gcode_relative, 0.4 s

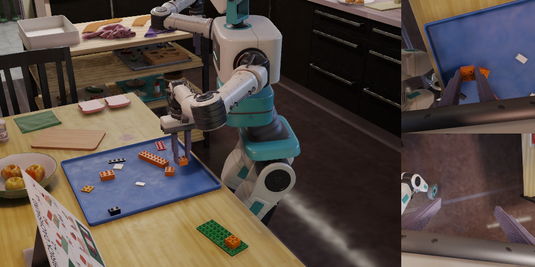R 170 -603 977, 0 0 -100, 0 -100 0, 128. L 290 208 835, 0 0 -100, 95 30 0, 30. Base. Camera 336 1656 1682, -7 -88 -46, -100 9 -2

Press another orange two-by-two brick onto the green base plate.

T2 G91 G1 X21.6 Y91.0 Z7.3 A0.0 B-0.1 C5.0 S0.0
